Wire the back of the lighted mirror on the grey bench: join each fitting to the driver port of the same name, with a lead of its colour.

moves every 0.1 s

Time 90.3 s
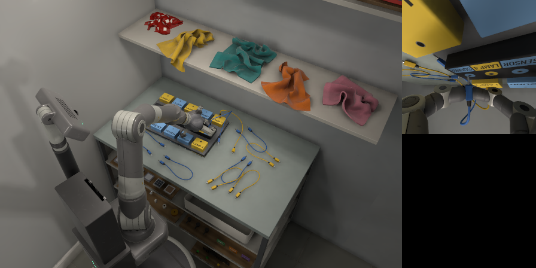C548 R517829560570565532455505589006t500484657i530623658m500513660r470627655e438726464

Ri500501500
hold
hold
hold
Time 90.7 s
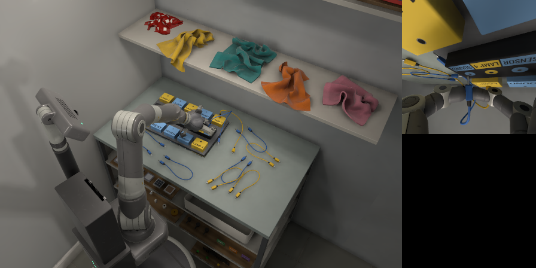C548 R517828560570564532454506589006t500484657i530622659m500513660r470627655e438726465

hold
R504499502503500501500
R508499503507500503500
R509500503508500504500
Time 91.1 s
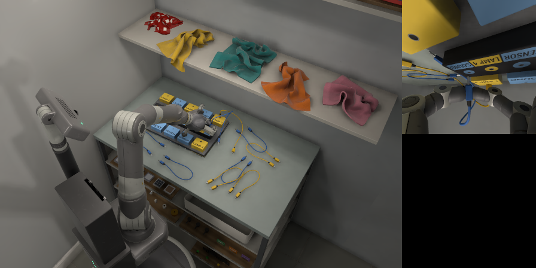C548 R519828561568564536455499589006t500484657i530622659m500513660r470627655e439726464

R508500503507500504500
R504500503504500503500
R501499501
R500499500
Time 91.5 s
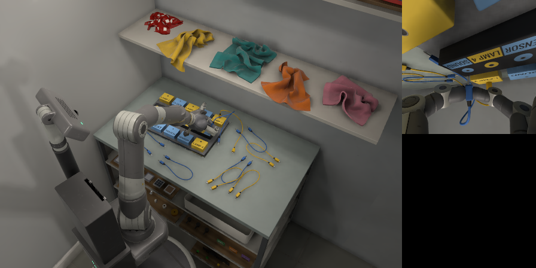C548 R521828562566564539455493589006t500484657i530622659m500513660r470627655e440726464

hold
hold
hold
hold
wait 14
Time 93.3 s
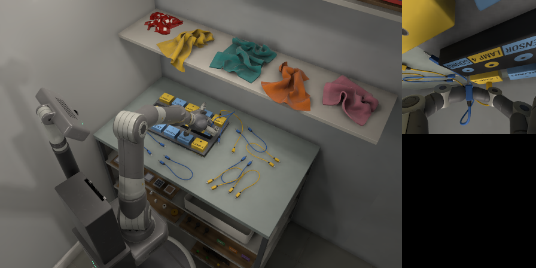C548 R521828562566564539455493589006t500484657i530622659m500513660r470627655e440726464

hold
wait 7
R499502499502500501500
R498505499
R499506499
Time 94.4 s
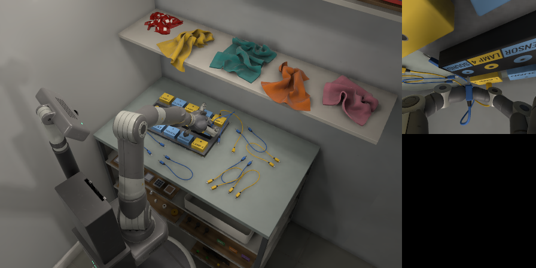C548 R520829562565564540455491589006t500484657i530622659m500513660r470627655e440726464

R500507499
hold
hold
R499500500
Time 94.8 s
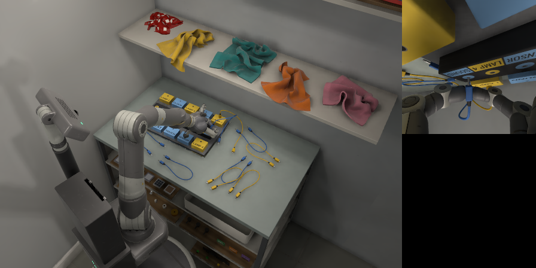C548 R520831562565564540455491589006t500484657i530622659m500513660r470627655e440726465

R497500499
R496499498
R497500498
R498502499
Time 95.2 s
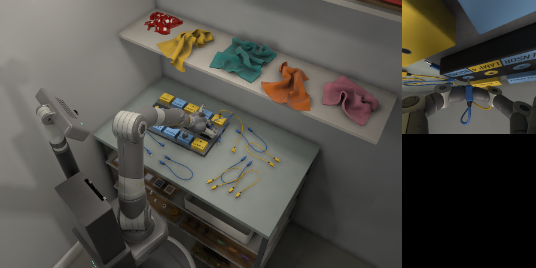C548 R519831561565564540455491589006t500484657i530622659m500513660r470627655e439726464

R499503500
R499505500
R500506500
hold
